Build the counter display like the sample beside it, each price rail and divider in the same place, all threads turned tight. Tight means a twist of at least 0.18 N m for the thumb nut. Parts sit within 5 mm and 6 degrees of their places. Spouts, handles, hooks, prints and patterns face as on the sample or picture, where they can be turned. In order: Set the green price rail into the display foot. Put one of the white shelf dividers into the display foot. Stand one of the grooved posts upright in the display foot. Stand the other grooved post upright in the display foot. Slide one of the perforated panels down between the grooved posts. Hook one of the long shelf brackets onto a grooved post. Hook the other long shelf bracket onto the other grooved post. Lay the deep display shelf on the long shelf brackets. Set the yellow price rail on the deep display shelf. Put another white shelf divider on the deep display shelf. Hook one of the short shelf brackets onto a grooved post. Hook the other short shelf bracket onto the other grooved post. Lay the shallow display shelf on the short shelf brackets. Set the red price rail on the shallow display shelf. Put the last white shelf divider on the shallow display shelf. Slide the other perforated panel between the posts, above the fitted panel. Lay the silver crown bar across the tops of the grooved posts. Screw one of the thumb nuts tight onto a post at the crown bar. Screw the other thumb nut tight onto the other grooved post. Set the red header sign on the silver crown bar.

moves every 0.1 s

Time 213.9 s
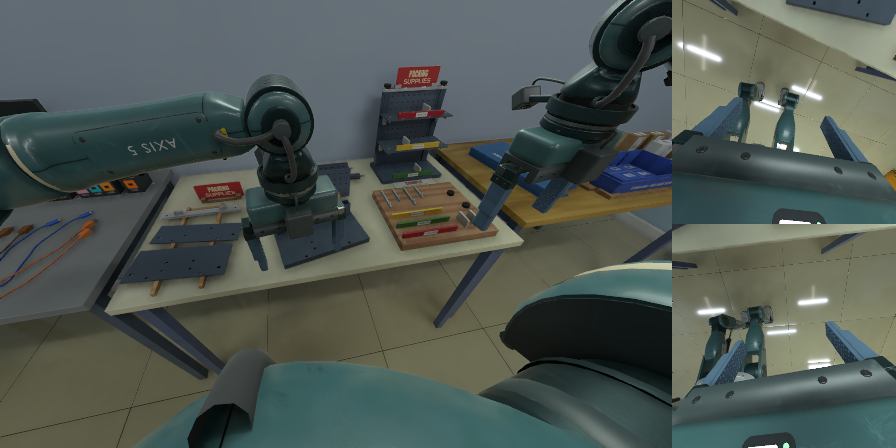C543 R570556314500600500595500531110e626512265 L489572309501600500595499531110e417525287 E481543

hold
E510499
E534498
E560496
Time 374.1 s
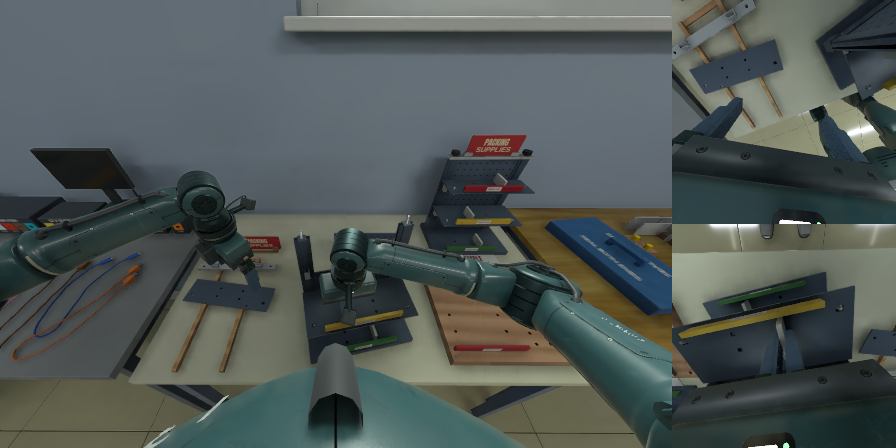C542 R508629318499600503402500481006e581579295 L448606327499600500578501438110e387558285 E500542

R501500500501500500500
hold
R500500500
hold
hold
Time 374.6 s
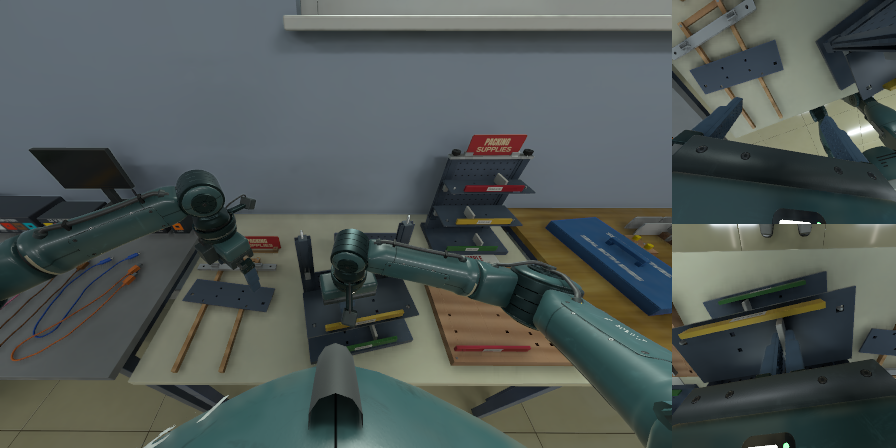C542 R509629317500600504402500481006e581579295 L448605327499600500578500438110e387558284 E500542

R500500500500500500515
hold
hold
hold
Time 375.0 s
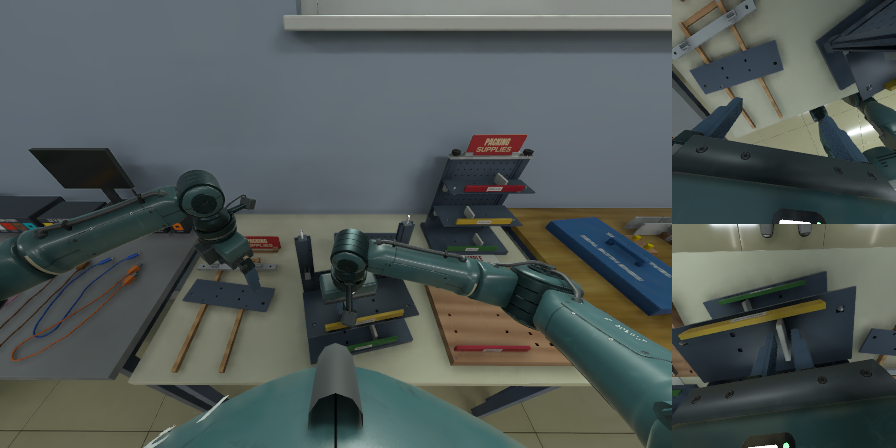C542 R509629317500600504402500481021e581579295 L448605327499600500578500438110e387558284 E500542

hold
hold
R500492499
R500483499500500500503
R501480499501501500500
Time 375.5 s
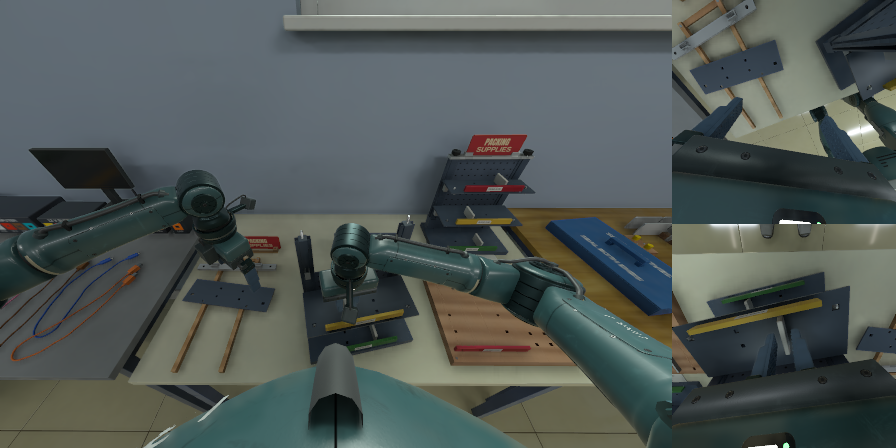C542 R509624317499600504402500481024e581578296 L448605327499600500578500438110e387558284 E500542

R502482500501504501500
R507486500502509501500
R512491500503515502500
R518493501504521503500
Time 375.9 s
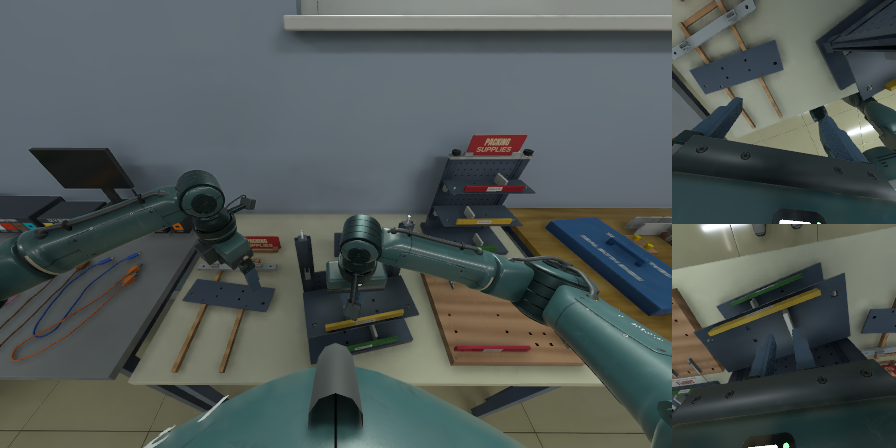C542 R512618317498600508400498498024e585577295 L448605327499600500578500438110e387558284 E500542

R522493501504525504500
R525494502505526506500
R525495502505527506500
R525496503504527506500
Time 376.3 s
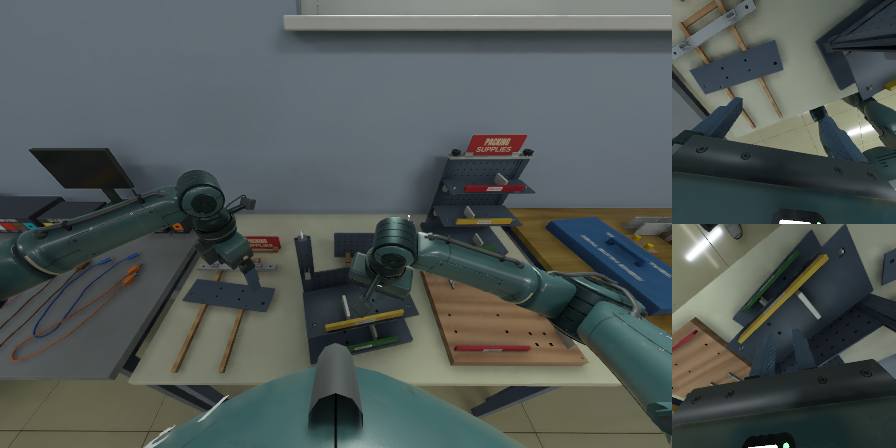C542 R523616317495598517408489537024e595578288 L448605327499600500578500438110e387558284 E500542

R524498504503527506500
R524499505503527507500
R523500506503526507500e519506479
R522501506503526508500
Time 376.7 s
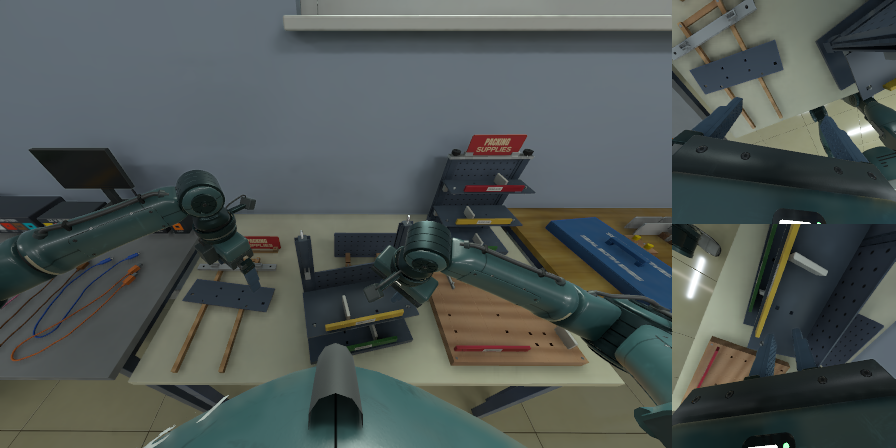C542 R534615320492597524431477569024e605580280 L448605327499600500578500438110e387558284 E500542

R521503507503527508500
R521504508502527508500
R521505509502526508500
R521506511502526508500
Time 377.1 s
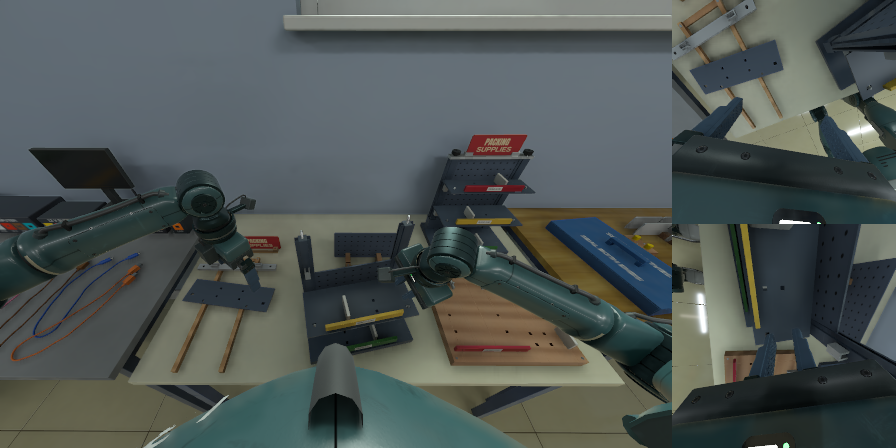C542 R543617323492595531467468589024e611581271 L448605327499600500578500438110e387558284 E500542

R520507511501526509500
R520508512501526509500
R521509514502526509500
R522509515502526509500
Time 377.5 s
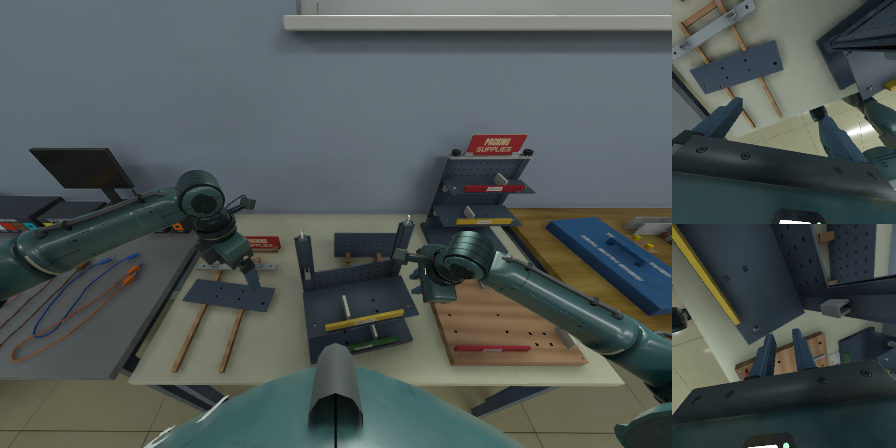C542 R552621328492593536509464593024e615582264 L448605327499600500578500438110e387558284 E500542

R522510515501526510500
R523512517501526510500
R524513518501526510500
R526513520501526510500
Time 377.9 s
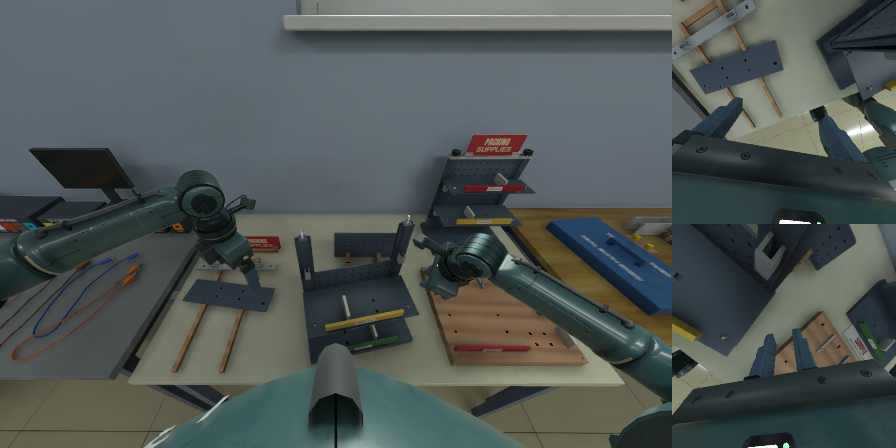C542 R563626336493591541550468581024e617583258 L448605327499600500578500438110e387558284 E500542

R527514521501526510500
R528515522501526510500
R530515524502526510500
R532516525502526510500
